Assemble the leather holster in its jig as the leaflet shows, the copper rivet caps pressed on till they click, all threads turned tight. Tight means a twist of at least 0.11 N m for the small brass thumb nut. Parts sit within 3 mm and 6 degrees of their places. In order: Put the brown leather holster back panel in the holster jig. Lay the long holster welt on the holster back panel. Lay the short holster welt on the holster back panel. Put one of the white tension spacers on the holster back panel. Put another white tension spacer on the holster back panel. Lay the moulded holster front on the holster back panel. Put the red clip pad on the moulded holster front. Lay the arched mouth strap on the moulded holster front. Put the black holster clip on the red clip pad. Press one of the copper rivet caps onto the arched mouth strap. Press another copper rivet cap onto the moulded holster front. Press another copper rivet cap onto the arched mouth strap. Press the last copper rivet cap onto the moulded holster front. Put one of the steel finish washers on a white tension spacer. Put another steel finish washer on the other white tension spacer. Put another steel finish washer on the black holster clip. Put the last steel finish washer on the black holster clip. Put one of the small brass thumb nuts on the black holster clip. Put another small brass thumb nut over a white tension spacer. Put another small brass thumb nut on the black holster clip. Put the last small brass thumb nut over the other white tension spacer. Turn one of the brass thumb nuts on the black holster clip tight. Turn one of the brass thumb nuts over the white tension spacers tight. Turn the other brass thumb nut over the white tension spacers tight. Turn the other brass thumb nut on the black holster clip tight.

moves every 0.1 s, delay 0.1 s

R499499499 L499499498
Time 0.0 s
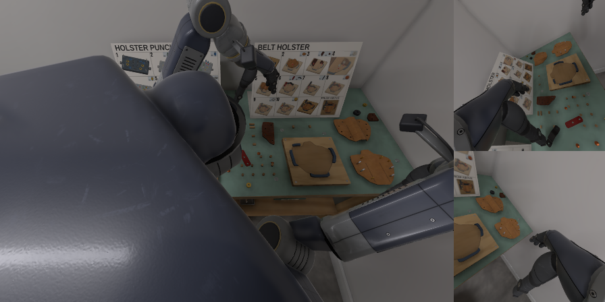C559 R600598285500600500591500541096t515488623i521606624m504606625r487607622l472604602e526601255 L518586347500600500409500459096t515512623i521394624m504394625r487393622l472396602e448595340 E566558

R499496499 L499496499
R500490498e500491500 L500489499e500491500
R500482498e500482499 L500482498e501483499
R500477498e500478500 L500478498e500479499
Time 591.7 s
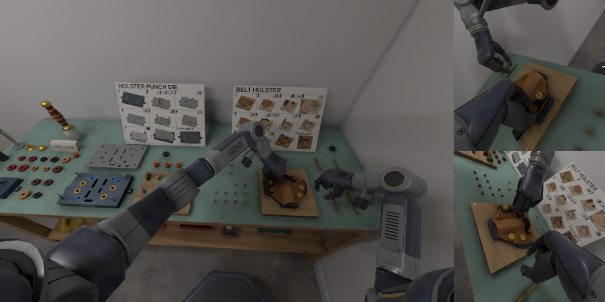C548 R586647328499600500443500582011t515528624i515565625m507543574r490540566l478539559e585632244 L543652344499600500410500543005t516467624i515437624m507456568r490460560l479460554e465605307 E503548

L498499499500454499500
L499499498500450499500t500501501i500497501m499500507r500500506l501501505e486533473
L500499499500449500500t500496499i500503499m499500506r500500505l501501504
L501499500501450500500t501489497i501510497m500500501r500499501l500500501
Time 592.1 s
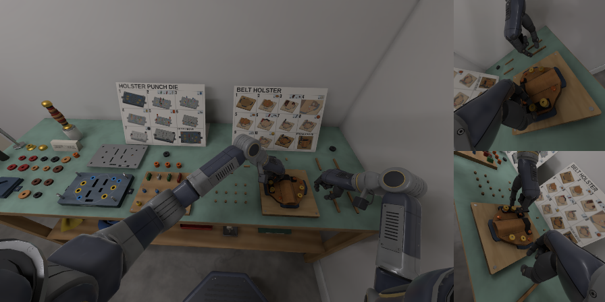C548 R587647329500600500443500582011t515528624i515565625m507543574r490540566l478539559e586632244 L543652344500600499403500474006t515467624i515435625m506457572r490460564l479461558e456618299 E503548

L500499499501477500500t502483494i503517495m500500497r500500497l501500497
L500499499501519500500i502513496m500500497r500500497
L500499499500545500500i502513496m500500497r500500497l501499498
L500499499500552500500t503484495m500500497r500500497l500500498
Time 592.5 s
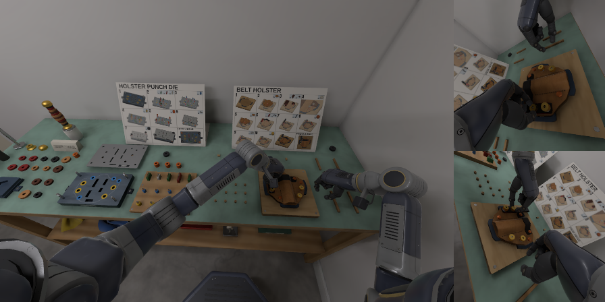C548 R587647329499600500443500582011t515528624i515565625m507543574r490540566l478539559e586632245 L543652345500600500406500466002t515465623i516439624m506457570r490460562l479461556e455622295 E503548

L500499498500551500500t500484494m500500497l500500498
L500499498500547500500t498490497i502509497m500500497r500499497l500500498
L500499498500543499500t496496499i501505499m500500497r500499497l500499498
L499499496499528499500t498496499i501507498m500500497
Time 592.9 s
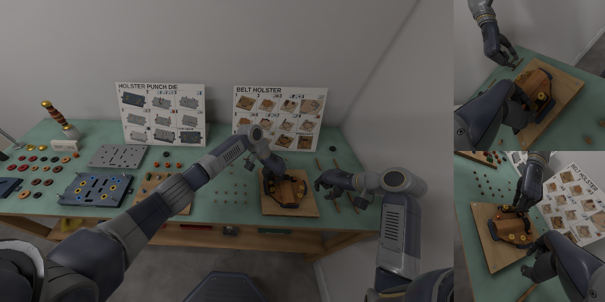C548 R587647328499600500443500582011t515528624i515565625m507543574r490540566l478539559e586632244 L543652345499600500408499539001t516463623i515438624m506456566r490459559l479461553e462609305 E503548

Lt499493498i502508498m500499498r500499498l500499499
L497499496t500491497i502509497m500499498l500499499
Lm500499499r499499499
Lt500490497r499499499l500499499
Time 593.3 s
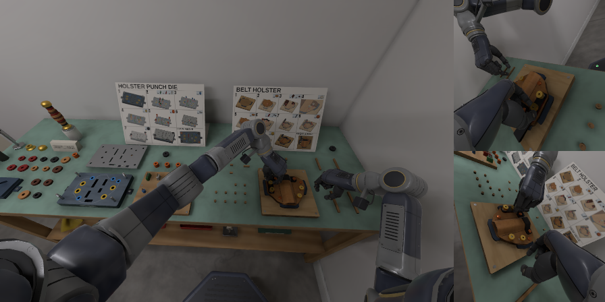C548 R587647328499600500443500582011t515528624i515565625m507543574r490540566l478539559e585632244 L543652345501600500415501553002t515464624i515439625m507455563r490458556l478459552e468602308 E503548

Li502510497r500498499
Lt499493498i501508498r500499500
Lt500497499i501503499
L497500496500497501500t500501500i500499500r500501500l500501501
L497500496500481501500t500502500i500498500r500501500
L497500498501464501500t501502500
